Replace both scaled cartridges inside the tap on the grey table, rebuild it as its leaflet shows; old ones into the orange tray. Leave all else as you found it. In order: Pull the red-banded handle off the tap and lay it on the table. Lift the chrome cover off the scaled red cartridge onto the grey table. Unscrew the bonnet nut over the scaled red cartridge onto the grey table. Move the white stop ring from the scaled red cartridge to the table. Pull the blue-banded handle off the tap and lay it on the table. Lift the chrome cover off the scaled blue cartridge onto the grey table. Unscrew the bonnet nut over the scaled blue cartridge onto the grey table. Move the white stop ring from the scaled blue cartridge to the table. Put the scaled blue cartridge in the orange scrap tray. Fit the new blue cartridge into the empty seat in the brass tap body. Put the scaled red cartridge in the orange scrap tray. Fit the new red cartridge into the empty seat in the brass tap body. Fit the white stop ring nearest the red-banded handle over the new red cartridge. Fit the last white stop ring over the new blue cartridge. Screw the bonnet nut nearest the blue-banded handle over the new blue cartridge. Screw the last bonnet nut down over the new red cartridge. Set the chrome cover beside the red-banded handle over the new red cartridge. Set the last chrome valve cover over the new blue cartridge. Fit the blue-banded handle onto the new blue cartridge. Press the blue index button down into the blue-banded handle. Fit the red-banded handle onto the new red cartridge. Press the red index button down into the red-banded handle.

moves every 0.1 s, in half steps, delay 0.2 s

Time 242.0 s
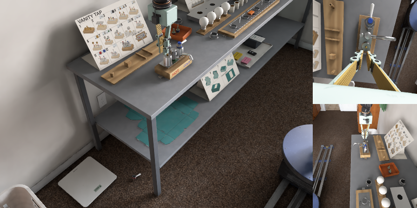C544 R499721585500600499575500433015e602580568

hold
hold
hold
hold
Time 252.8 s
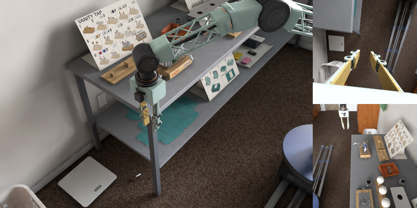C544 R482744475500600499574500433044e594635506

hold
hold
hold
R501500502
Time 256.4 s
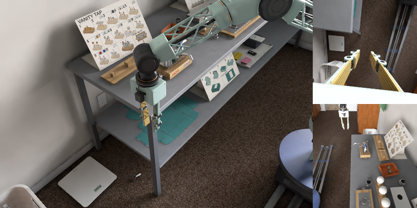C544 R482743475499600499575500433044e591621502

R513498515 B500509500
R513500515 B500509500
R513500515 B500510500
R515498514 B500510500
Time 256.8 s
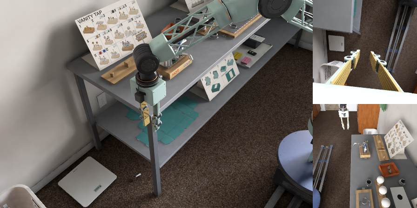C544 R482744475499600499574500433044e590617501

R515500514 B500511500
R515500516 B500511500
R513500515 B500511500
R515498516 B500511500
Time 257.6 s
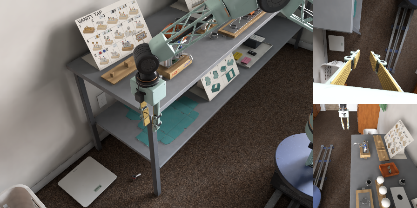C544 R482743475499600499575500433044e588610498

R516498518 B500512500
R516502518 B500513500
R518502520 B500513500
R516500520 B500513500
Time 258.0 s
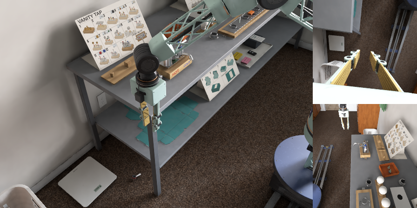C544 R482743475499600499574500433044e587607497

R518498520 B500513500
R516498520 B500513500
R518500518 B500513500
R518500520 B500514500
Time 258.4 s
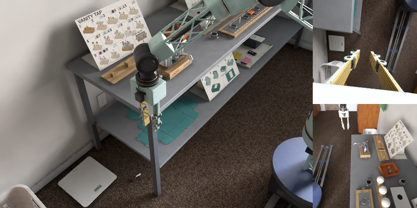C544 R482743476499600499575500433044e585603495

R518500520 B501514500
R519500522 B500514500
R519500523 B500514500
R521498521 B500514500
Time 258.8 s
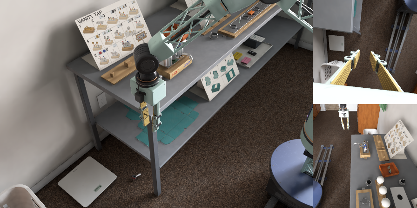C544 R482744475499600499575500433044e584600493

R518502524 B500515500
R522498519 B500515500
R519498522 B500515500
R521500523 B500515500
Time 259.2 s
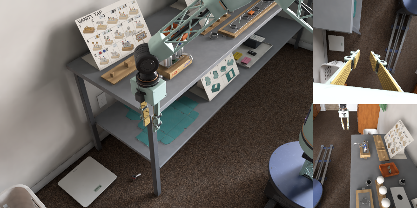C544 R482743475499600499575500433044e582597491

R519500523 B500515500
R520500525 B500516500
R521498523 B500516500
R521500523 B500516500
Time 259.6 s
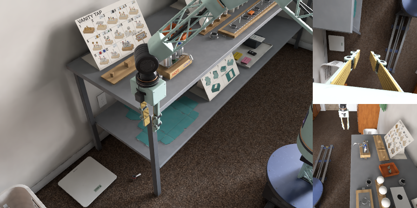C544 R482744476499600499574500433044e580593489

R521500523 B500516500
R522500525 B500516500
R522500525 B500516500
R522500525 B500516500
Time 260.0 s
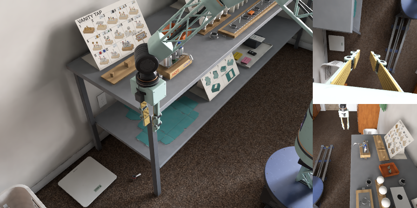C544 R482743476499600499575500433044e578590487

R520500525 B500517500
R522500525 B500517500
R524500524 B500517500
R524498524 B500517500
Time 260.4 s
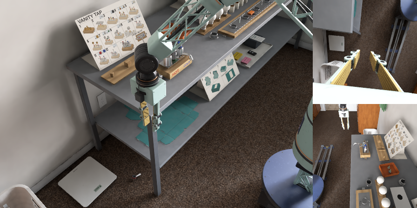C544 R482744476499600499575500433044e576587485

R522500525 B500517500
R522500527 B500517500
R524502526 B500517500
R524500526 B500518500
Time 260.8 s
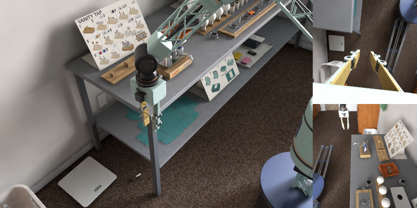C544 R482743475499600499574500433044e574584482

R524500524 B500518500
R522498527 B501518500
R524498526 B501517500
R523500529 B500518500
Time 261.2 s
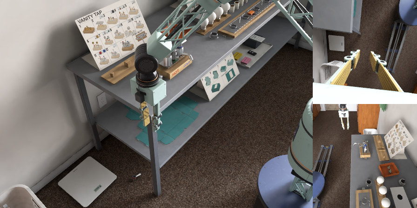C544 R482744475499600499574500433044e572582480

R524500526 B499518500
R522502527 B500518500
R524498526 B501518500
R525500528 B500518500
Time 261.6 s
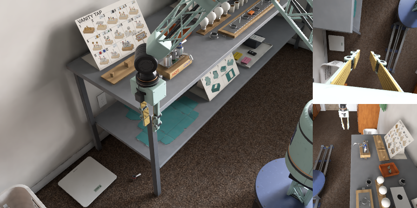C544 R482744475499600499574500433044e570579477

R526500526 B499518500
R524500526 B500518500
R523500529 B501519500
R523500529 B500519500
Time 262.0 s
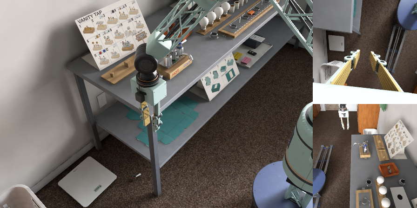C544 R482744475499600499575500433044e568577475

R525500528 B500519500
R524498526 B500518500
R523500529 B500518500
R526500526 B500518500
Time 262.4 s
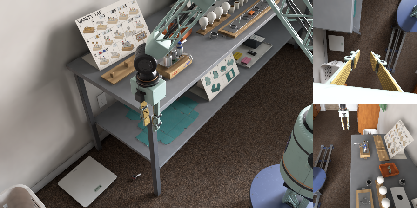C544 R482743476499600499575500433044e565574472

R525502528 B500519500
R526498526 B500519500
R525498528 B500519500
R523500529 B500519500
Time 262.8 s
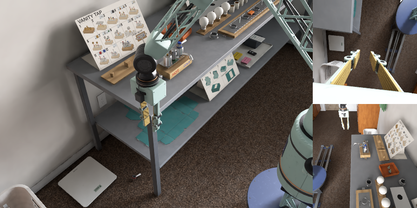C544 R482744475499600499575500433044e563572470

R525502528 B500519500
R527502528 B500519500
R525498528 B500518500
R525498528 B500518500
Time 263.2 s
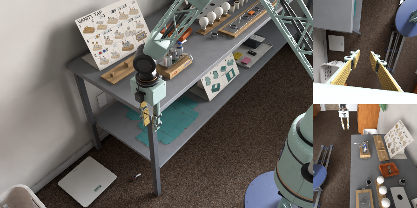C544 R482744476499600499575500433044e560570466

R525500528 B500519500
R525500528 B500519500
R525500528 B500519500
R527500528 B500519500
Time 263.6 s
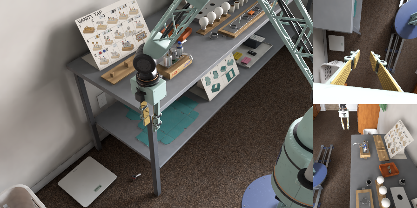C544 R482743476499600499575500433044e558569464

R524500526 B500519500
R524500526 B500519500
R525500528 B500518500
R523500529 B500518500
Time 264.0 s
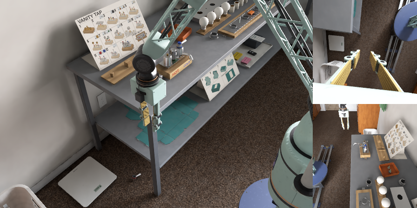C544 R482743475499600499574500433044e556567462

R523500529 B500518500
R524500526 B500519500
R527500528 B500519500
R525500528 B500519500
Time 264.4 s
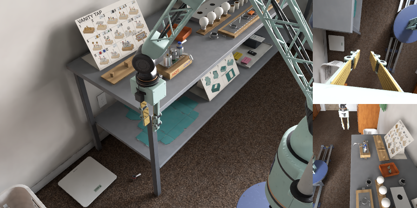C544 R482743476499600499575500433044e553566459

R524500526 B500518500
R524500526 B500518500
R525500528 B500518500
R522500527 B500518500
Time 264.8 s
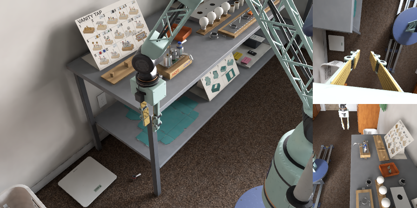C544 R482744475499600499575500433044e551564457

R522500527 B500518500
R524498526 B500518500
R524500526 B501518500
R524500526 B501518500
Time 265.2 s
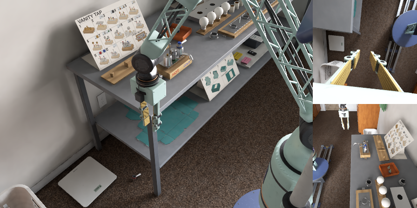C544 R482743476499600499574500433044e548563454

R522500527 B500518500
R524498524 B499518500
R522502527 B500517500
R524502526 B501517500
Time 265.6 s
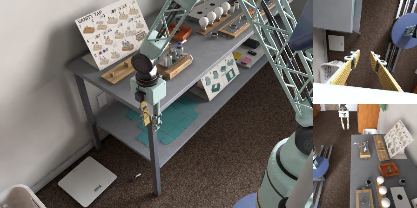C544 R482743475499600499575500433044e546562452

R524502526 B500517500
R524498524 B499517500
R522498525 B500517500
R521500527 B501517500
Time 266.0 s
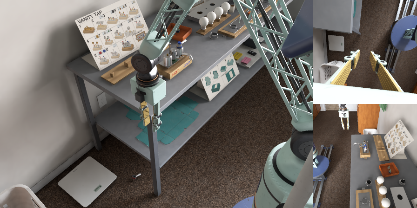C544 R482744475499600499574500433044e544562450

R522500525 B500517500
R524500524 B500517500
R524500524 B500517500
R522502525 B500516500
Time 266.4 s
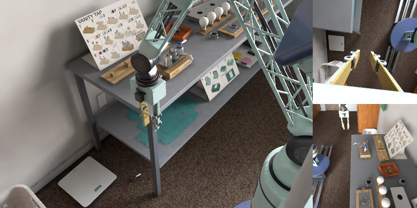C544 R482743476499600499575500433044e542561447

R521498521 B500516500
R520500525 B500516500
R519500523 B500516500
R519500523 B500516501
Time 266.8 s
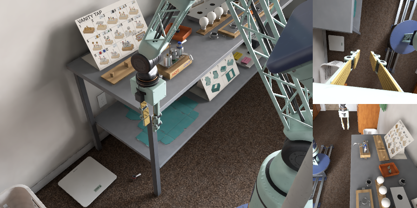C544 R482743476499600499574500433044e540560445

R521500523 B500516500
R523500522 B500515500
R521500523 B500515500
R521500523 B500515500
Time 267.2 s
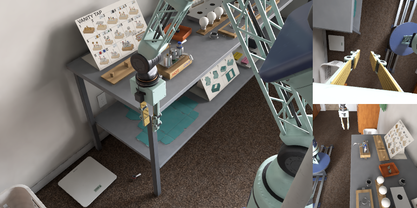C544 R482743475499600499575500433044e537560442

R519500522 B500515500
R519502522 B500515500
R519500522 B500515500
R519500522 B500514500
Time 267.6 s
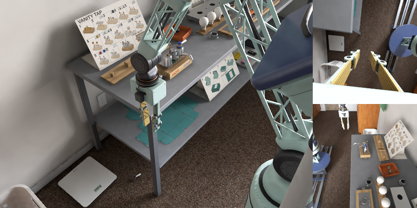C544 R482743475499600499575500433044e535560440

R521500521 B500514500
R519500522 B500514500
R516500520 B500514500
R518500520 B500513500
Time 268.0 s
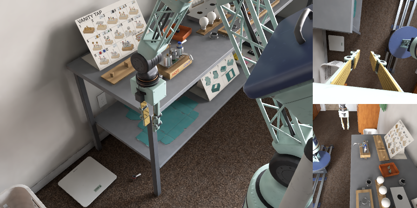C544 R482744476499600499575500433044e534560439

R518500520 B500513500
R518500520 B500513500
R516500518 B500513500
R518500520 B500513500
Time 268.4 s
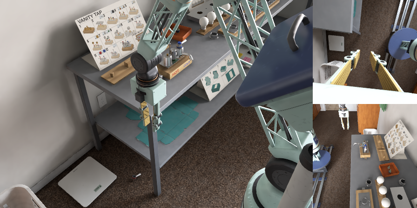C544 R482743475499600499575500433044e532559437

R516500518 B500513500
R516500518 B500513500
R516500518 B500512500
R516500518 B500512500
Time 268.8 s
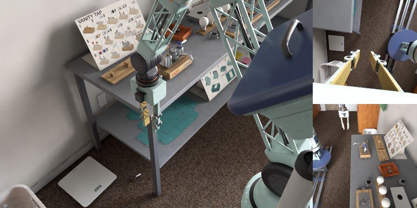C544 R482743475499600499575500433044e531559435

R515500516 B500511500
R515500516 B500511500
R515500516 B500511500
R513500517 B500511500
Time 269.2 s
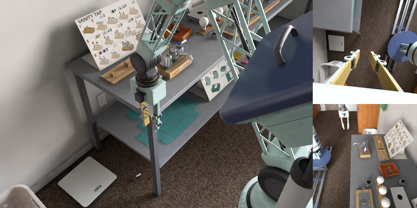C544 R482744475499600499575500433044e529559433

R513500515 B500511500
R515500514 B500510500
R515500514 B500510500
R515500516 B501510500
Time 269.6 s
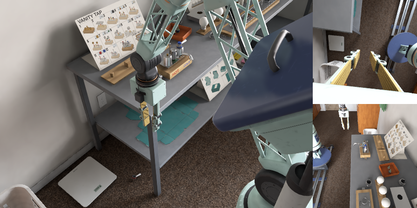C544 R482743475499600499575500433044e528559432

R513500515 B501510500
R510500514 B500509500
R512500513 B499509500
R512500513 B500509500
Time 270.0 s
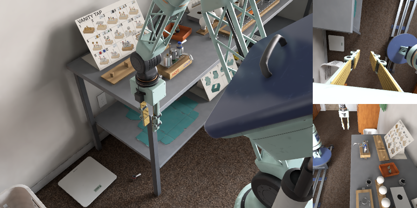C544 R482743475499600499575500433044e526560430

R512500513 B500509500
R510500512 B500508500
R512500511 B500508500
R510500514 B500508500
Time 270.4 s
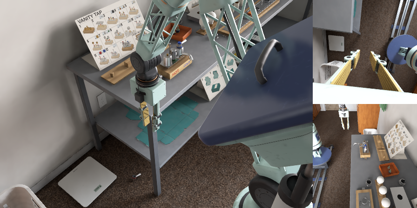C544 R482743475499600499575500433044e526560429

R512500511 B500508500
R509500510 B500507500
R509500508 B500507500
R509500510 B500507500
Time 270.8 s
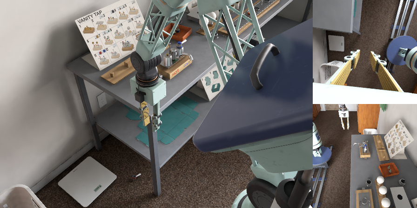C544 R482743475499600499575500433044e525560428

R507500510 B500507500
R509500510 B500506500
R509500510 B500506500
R509500508 B500505500
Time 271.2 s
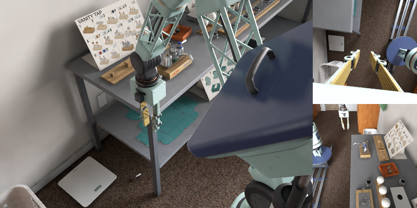C544 R482743475499600499575500433044e524560427

R506500507 B500505500
R506500507 B500505500
R506500507 B500505500
R506500507 B500505500
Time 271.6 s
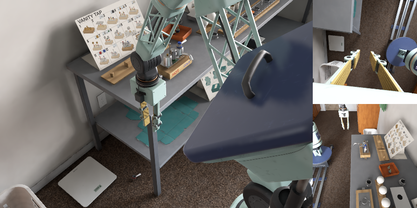C544 R482743475499600499575500433044e523560426

R506500507 B500504500
R504500507 B500504500
R504500507 B500503500
R504500505 B500503500
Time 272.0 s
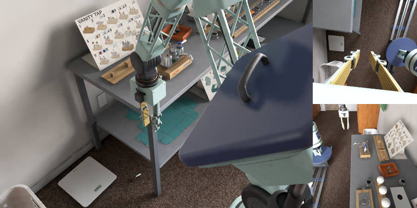C544 R482743475499600499575500433044e523560425

R506500505 B500503500
R503500503 B500503500
R503500503 B500503500
R503500503
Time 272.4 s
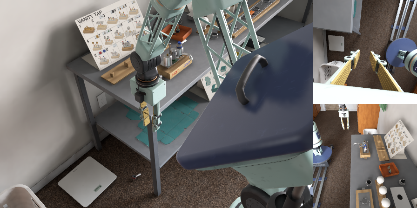C544 R482743475499600499575500433044e522560425

R503500503 B500502500
hold
B500501500
R502500501 B500501500
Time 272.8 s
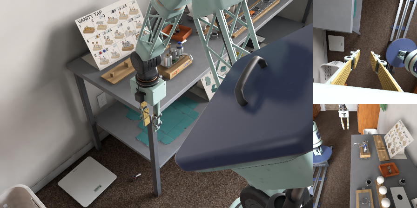C544 R482743475499600499575500433044e522560425

hold
hold
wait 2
R482506497504496499500
R463516496508490498500
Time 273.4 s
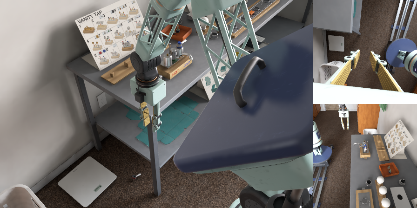C544 R482743475500600499575500433044e522560424

R451528496513484494500
R452534500517480493500
R451540502519480494500
R456544505519480494500
